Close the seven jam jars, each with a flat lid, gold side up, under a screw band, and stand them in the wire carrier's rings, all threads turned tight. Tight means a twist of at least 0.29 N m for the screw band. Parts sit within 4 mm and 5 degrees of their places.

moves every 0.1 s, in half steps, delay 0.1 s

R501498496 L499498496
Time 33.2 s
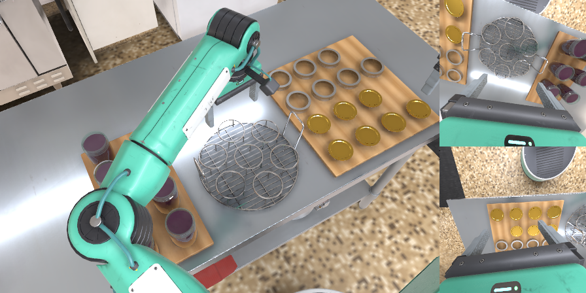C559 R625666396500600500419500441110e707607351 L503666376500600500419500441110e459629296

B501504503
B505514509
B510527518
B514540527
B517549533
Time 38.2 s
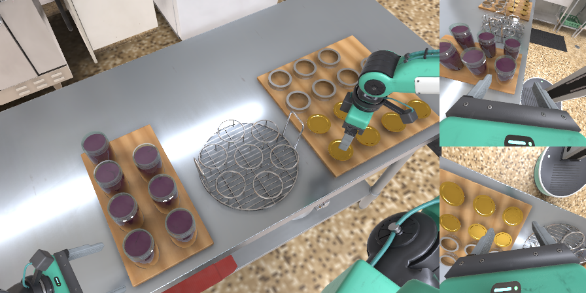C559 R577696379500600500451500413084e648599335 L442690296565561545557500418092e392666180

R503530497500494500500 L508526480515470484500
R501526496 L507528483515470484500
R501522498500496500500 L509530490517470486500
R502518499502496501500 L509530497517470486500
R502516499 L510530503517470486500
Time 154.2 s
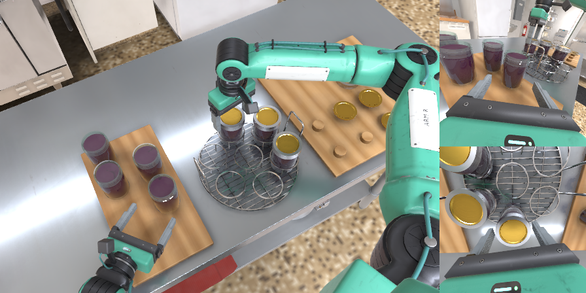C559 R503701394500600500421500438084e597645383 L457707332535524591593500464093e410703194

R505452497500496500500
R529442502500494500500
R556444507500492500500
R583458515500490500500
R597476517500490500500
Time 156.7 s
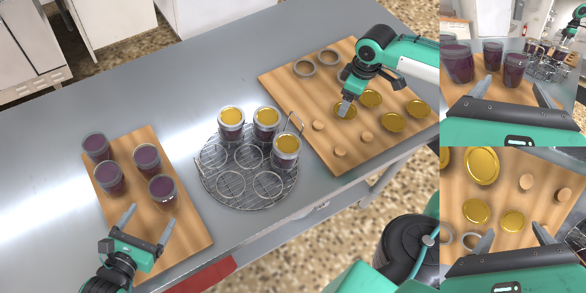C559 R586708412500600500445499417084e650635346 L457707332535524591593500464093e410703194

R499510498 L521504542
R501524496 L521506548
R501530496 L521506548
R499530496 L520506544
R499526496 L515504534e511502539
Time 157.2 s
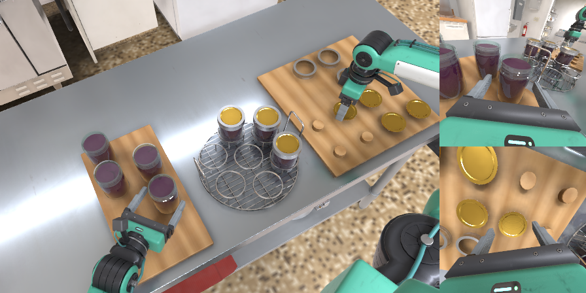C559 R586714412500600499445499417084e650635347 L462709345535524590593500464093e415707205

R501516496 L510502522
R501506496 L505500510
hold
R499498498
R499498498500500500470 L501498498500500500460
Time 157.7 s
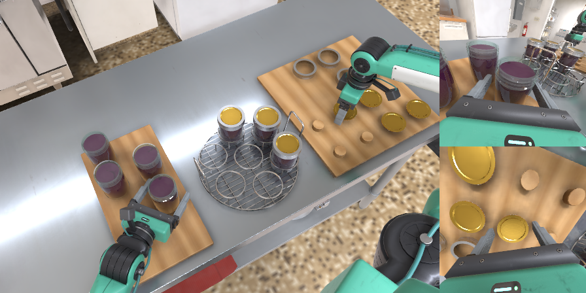C559 R586717412500600500445499417084e649635348 L464710349535524591593500464093e417708211

L501498498500500500460
L501498498500500500466
hold
R501494498
R501474496e503508497
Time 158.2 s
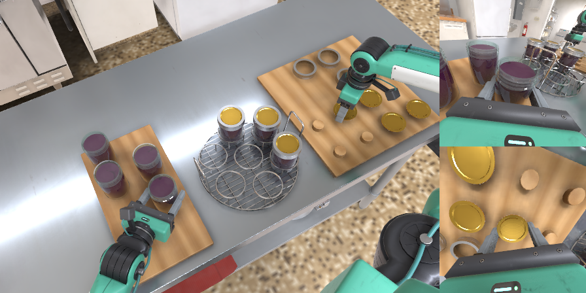C559 R586717412500600499445499417065e649635348 L464710349535524590593500464066e417708212

R495448494
R475428486
R453420475
R437418468501500498500
R429422466
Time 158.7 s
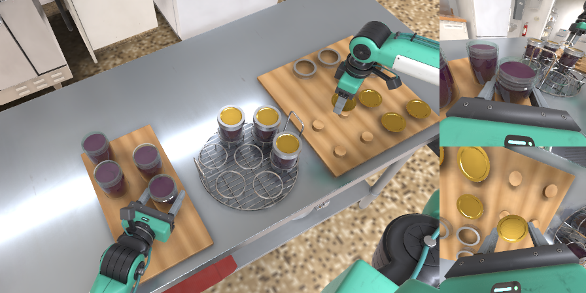C559 R579702409500600500445500417065e650636347 L464710349535524591593500464066e417708212

R419434463
R414446459
R409458456
R405468456
R403478456
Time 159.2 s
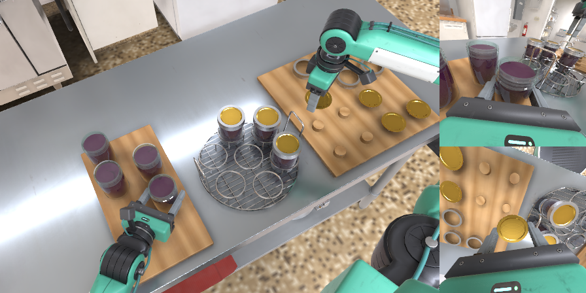C559 R556687398500600500444500417065e642638357 L464710349535524591593500464066e417708212

R401486453
R399492453500502500500
R399496453e418504557 Le499498502
R399498453
R401496455
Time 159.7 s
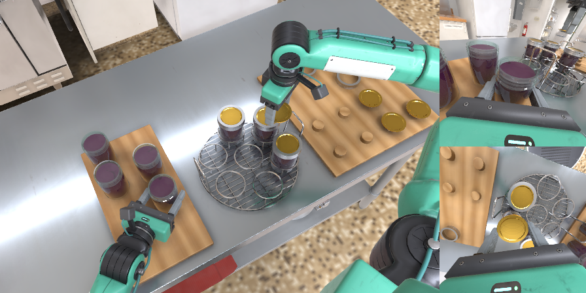C559 R529684386501600500444501417065e623640372 L464710349535524591593500464066e417708212

R399500453
R399500455
R401500455
R401500453
R401500453e393502522
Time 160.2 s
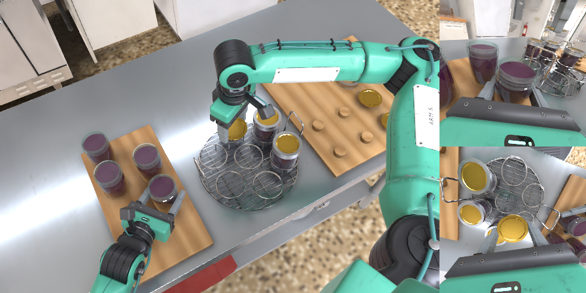C559 R501685374500600500444500417065e596642384 L464710349535524591593500464066e417708212

R401500453e393498515
R399502455e386496509
R399504455
R399502455
R399500453
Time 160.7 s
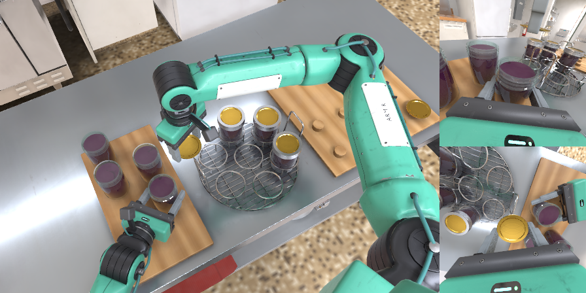C559 R474686362500600500444500417065e566642387 L464710349535524591593500464066e417709212

R405502454500502500500
R410504458
R429504466
R451502475501500502500
R477498487 Le496488499
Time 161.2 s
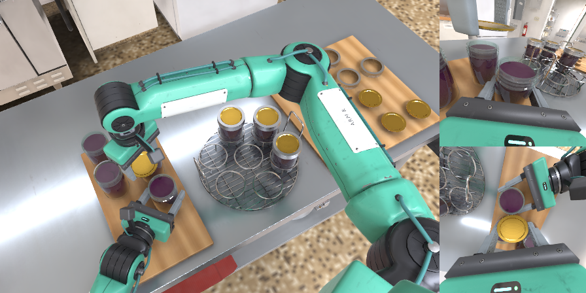C559 R451687352501600500443500418065e540643382 L464710349535524590593500464066e417709212

hold
R501498498
hold
hold
hold
R502498499
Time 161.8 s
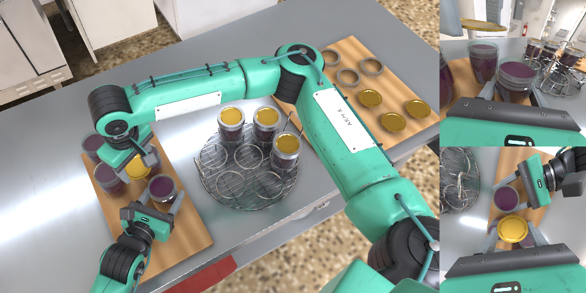C559 R449687351500600500443500418065e537642381 L464710349535524591593500464066e417708212

hold
R502498499
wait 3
R514500490
R529504482
R541510475
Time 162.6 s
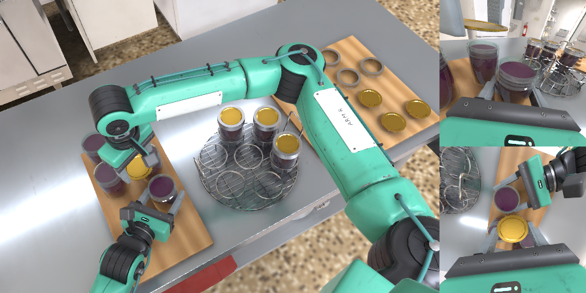C559 R450688350500600500443500418065e538642381 L464710349535524591593500464066e417708212

R549516471
R544526474
R534534479
R521532486
R509524492
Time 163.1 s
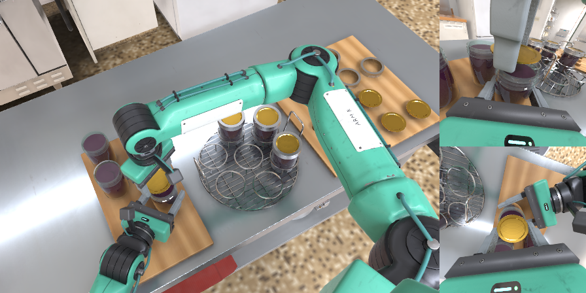C559 R461694344500600500443500418065e545646384 L464710349535524591593500464066e417708212

R503514497
R501512498501500498520
L501498498500500500500
hold
hold
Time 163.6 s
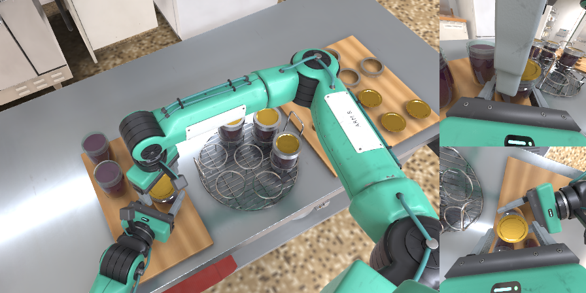C559 R462698344500600499443500418085e546649384 L464710349535525590593500464066e417708212

R503492497
R503476497500496500500e499480502
R506458502500490500500e503472503
R524454524500482500500
R546462548500474500500
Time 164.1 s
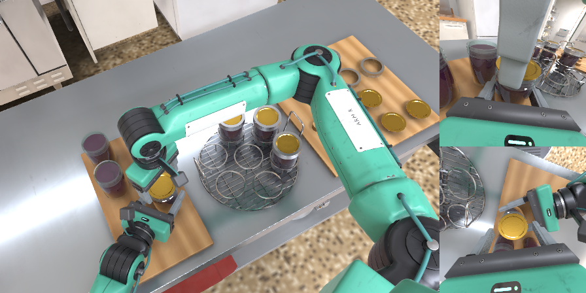C559 R462693344500600500446500416085e546645384 L464710349535525590593500464066e417708212

R562474565500468500500
R568482571500466500500
R568490571500464500500
R568492571500462500500
R568492571502462501500e584494498
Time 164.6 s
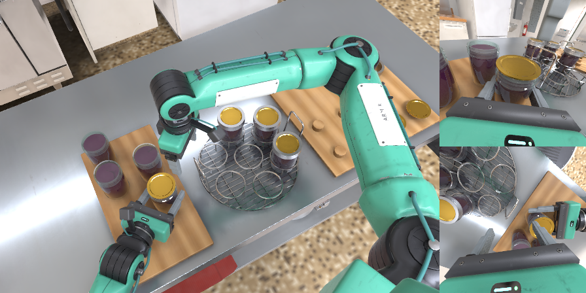C559 R477687361500600500472500404085e567643387 L464710349535525590593500464066e417708212

R568492571502464501500e579488495
R568492571500464500500
R568494571501464498500
R568494571502462499500
R568494571502462501500
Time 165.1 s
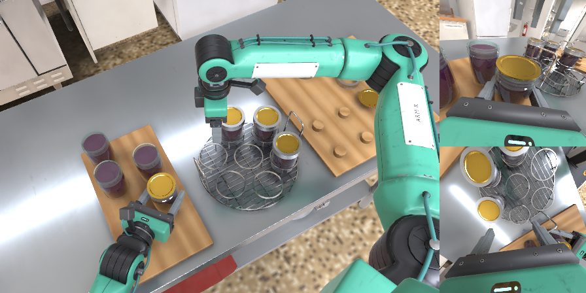C559 R496686382500600500507500400085e589641385 L464710349535525590593500464066e417707212

R568494571500464500500
R568496571500464500500
R566496570502462501500
R566498570502462501500
R568500571502464501500
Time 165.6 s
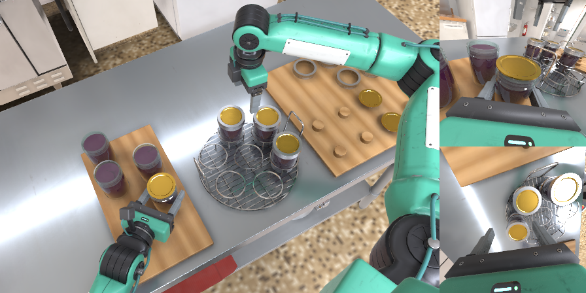C559 R514685402500600499541500409085e605641381 L464710349535525590593500464066e417707212

R568504571502464499500
R566510570502464499500
R565518568502464501500e521496492
R565526568502462501500e519496491
R563530567502462501500
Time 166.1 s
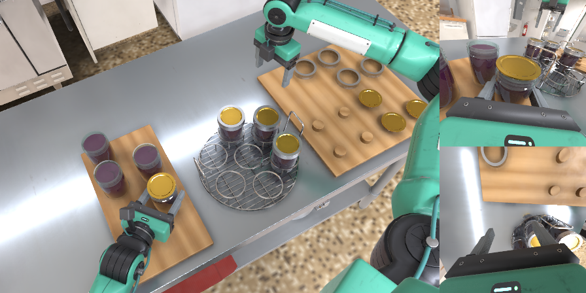C559 R533688422500600500570500428085e614641377 L464710349535525590593500464066e417707212

R563536567502464501500
R562540565502464501500
R559544562502462499500
R557546561502464499500
R553546558502466501500
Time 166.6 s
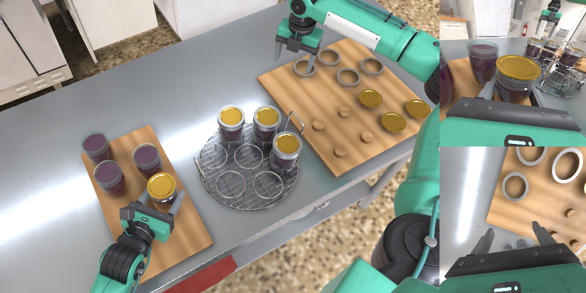C559 R549699441500600499590500457085e617642375 L464710349535525590593500464066e417707211

R551544553502470501500
R540536541502480501500
R527524527502488501500
R513510512
R502500501502498499500
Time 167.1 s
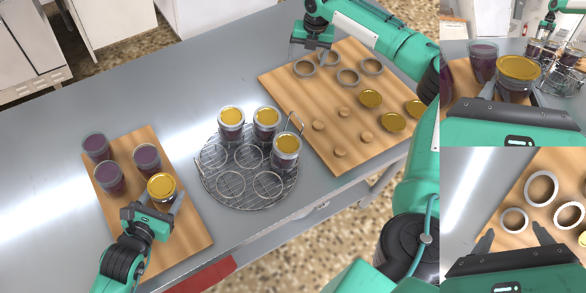C559 R562710454500600499598500479085e614645377 L464710349535525590593500464066e417707211

hold
hold
R501496498
hold
R501504498
R501518496
